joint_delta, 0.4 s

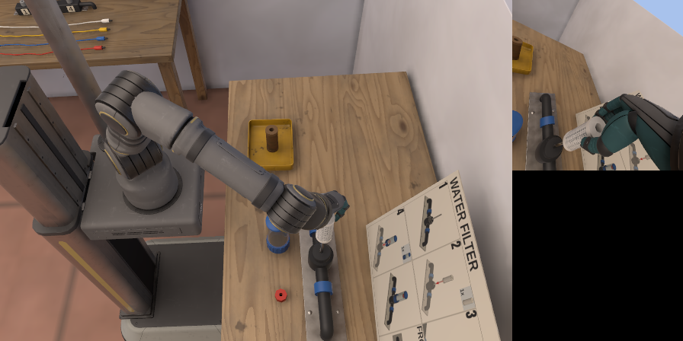R joints 55 19 22 97 34 58 -88, 464 -167 237, 0 0 -100, 80 60 0, 27, tips 14 18 104, 18 58 106, 3 57 105. Torso joints 563. Base. Camera 364 -583 1053, -4 55 -83, 100 -2 -6

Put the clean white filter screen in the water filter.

R501557502550519414433485t501511498i500493498m500496499
